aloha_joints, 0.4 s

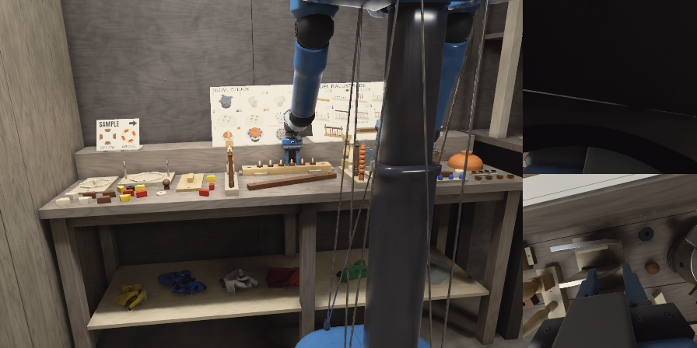R joints 3 11 103 1 -94 -3, 567 -239 132, 34 0 -94, 0 -100 0, 41. L joints -3 34 55 0 -88 3, 629 186 47, 0 0 -100, 0 -100 0, 41. Torso joints 792. Base. Camera -1047 484 478, 96 -8 -27, -9 -100 -3
[-0.053, 0.592, 0.951, 0.003, -1.542, 0.054, 0.44, 0.058, 0.194, 1.793, 0.023, -1.641, -0.053, 0.43, 0.792, 0.000, 0.000, 0.000]

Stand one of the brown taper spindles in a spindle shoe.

[-0.052, 0.591, 0.941, 0.003, -1.530, 0.053, 0.44, 0.058, 0.191, 1.784, 0.023, -1.629, -0.053, 0.43, 0.818, 0.000, 0.000, 0.000]
